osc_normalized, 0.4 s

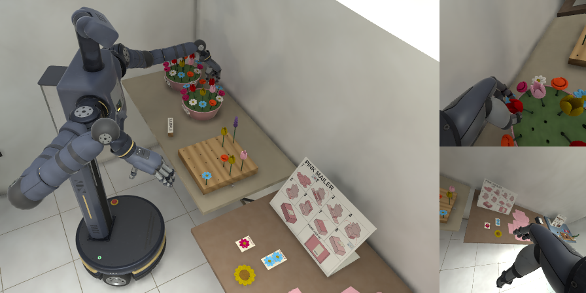R 329 -460 496, 0 0 -100, 100 0 0, 96, tips 15 -12 123, 21 106 124, 4 106 125, -13 107 122, -28 104 102. L 514 575 161, -11 -9 -99, -99 0 11, 18, tips 16 -23 124, 15 -67 125, 7 -45 63, -10 -43 56, -22 -42 51. Base. Camera 486 -1147 1321, 4 71 -70, 100 0 7

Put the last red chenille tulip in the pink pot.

[0.000, 0.000, 0.000, 0.000, 0.000, 0.000, -1.00, 0.000, 0.000, 0.000, 0.000, 0.000, 0.000, 0.000, 0.000, 0.000, 0.000, 0.000, 0.000, 0.000, 0.000, 0.000, 0.000, 0.000, 0.000, 0.000, 0.000, 0.000, 0.36, -0.001, 0.056, 0.001, -0.002, -0.075, 0.001, 0.000, 0.004, 0.028, 0.001, 0.000, 0.022, 0.001, 0.010, 0.018, 0.000, 0.000, 0.000]
